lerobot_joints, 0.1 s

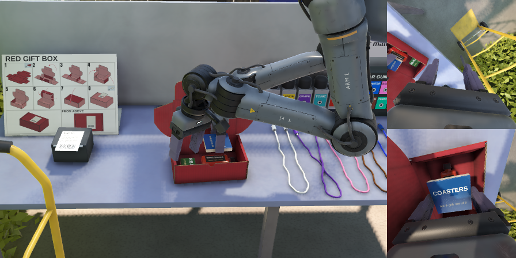R joints 2 -6 -34 73 17 -78 -18, 368 -13 107, 0 0 -100, -59 81 0, 88. L joints -23 -6 13 128 -14 -93 -20, 318 299 283, 17 5 -98, 32 94 11, 60. Torso joints 734. Base. Camera -160 1140 997, 39 -73 -56, -87 -49 2
{"right_j1.pos": 2.0, "right_j2.pos": -5.8, "right_j3.pos": -34.3, "right_j4.pos": 72.9, "right_j5.pos": 16.6, "right_j6.pos": -77.5, "right_j7.pos": -17.9, "right_grip.pos": 93, "left_j1.pos": -23.5, "left_j2.pos": -5.9, "left_j3.pos": 12.9, "left_j4.pos": 127.6, "left_j5.pos": -14.0, "left_j6.pos": -93.5, "left_j7.pos": -19.6, "left_grip.pos": 64, "t1.pos": 734.2, "forward.pos": 0.0, "left.pos": 0.0, "turn_left.pos": 0.0}

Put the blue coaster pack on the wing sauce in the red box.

{"right_j1.pos": 2.5, "right_j2.pos": -6.5, "right_j3.pos": -33.4, "right_j4.pos": 70.1, "right_j5.pos": 15.9, "right_j6.pos": -75.3, "right_j7.pos": -17.9, "right_grip.pos": 93, "left_j1.pos": -23.5, "left_j2.pos": -5.9, "left_j3.pos": 12.9, "left_j4.pos": 127.6, "left_j5.pos": -14.0, "left_j6.pos": -93.5, "left_j7.pos": -19.6, "left_grip.pos": 64, "t1.pos": 734.2, "forward.pos": 0.0, "left.pos": -0.1, "turn_left.pos": 0.0}
